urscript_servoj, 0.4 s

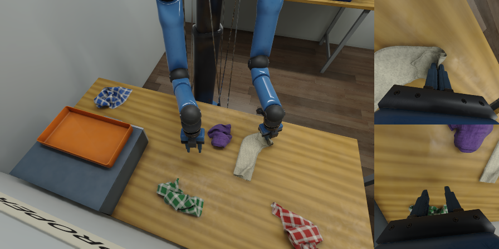R joints -1 16 98 2 -106 15, 553 -203 128, 14 3 -99, 24 97 6, 40. L joints -9 13 84 -12 -100 11, 508 192 31, -2 21 -98, -7 98 21, 7. Torso joints 728. Base. Camera 900 -262 885, -54 5 -84, 16 99 -4
servoj([-0.0138, 0.2829, 1.7070, 0.0288, -1.8492, 0.2660]) # right
rq_move(146) # right
servoj([-0.1613, 0.2266, 1.4676, -0.2098, -1.7423, 0.1996]) # left
rq_move(237) # left
set_torso([0.728])
set_base([0.000, 0.000, 0.0000])

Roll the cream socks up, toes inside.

servoj([-0.2824, 0.2699, 1.3721, -0.4141, -1.7803, 0.2929]) # left
rq_move(243) # left
set_base([0.000, 0.000, -0.0002])
